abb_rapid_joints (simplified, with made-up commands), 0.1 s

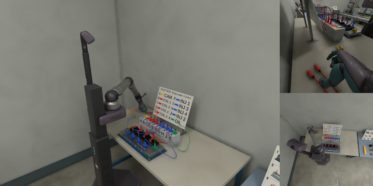R joints -31 83 5 50 142 -85 14, 579 166 39, 39 -37 -85, -69 -73 0, 45, tips 13 5 121, 15 88 122, 6 43 74, -10 40 66, -21 39 60. Torso joints 805. Base. Camera -579 -1273 903, 56 76 -32, 79 -61 -4
MoveAbsJ [-31.0,82.8,4.9,49.9,141.6,-85.4,14.3], v10, fine, tool0;
g_MoveTo 45.4;
Set_thumb [13.5,5.3,121.1];
Set_index [15.1,88.1,122.2];
Set_middle [6.1,43.3,74.1];
Set_ring [-9.6,40.4,65.7];
Set_little [-21.0,39.1,59.6];
Set_torso [805.4];
Set_base [0.0,0.0,0.0];

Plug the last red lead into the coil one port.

MoveAbsJ [-30.4,83.5,4.5,49.2,141.2,-86.2,13.2], v30, fine, tool0;
g_MoveTo 45.6;
Set_thumb [13.3,5.2,121.1];
Set_middle [6.1,43.4,74.0];
Set_ring [-9.7,40.2,65.5];
Set_little [-20.8,39.1,59.8];
